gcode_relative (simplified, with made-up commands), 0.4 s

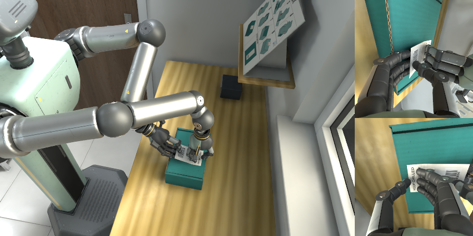R 640 43 903, 3 0 -100, -100 1 -3, 12, tips 0 -16 145, 23 14 146, 0 14 146, -23 13 146. L 548 45 909, 74 -2 -68, 68 -1 74, 0, tips 0 6 142, 23 -16 146, 0 -11 146, -23 -13 146. Base. Camera 656 -537 1810, -12 64 -76, 98 21 1

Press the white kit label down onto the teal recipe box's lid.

T1 G91 G1 X0.0 Y0.0 Z0.0 A0.0 B0.0 C0.0 S12.3
T2 G91 G1 X-5.2 Y-0.1 Z-2.3 A0.1 B10.5 C-0.2 S3.2
T2 M100 (thumb) 0.0 1.0 0.4
T2 M100 (index) 0.0 -3.9 0.0
T2 M100 (middle) 0.0 -2.6 -1.0
T2 M100 (ring) 0.0 -4.5 -0.8
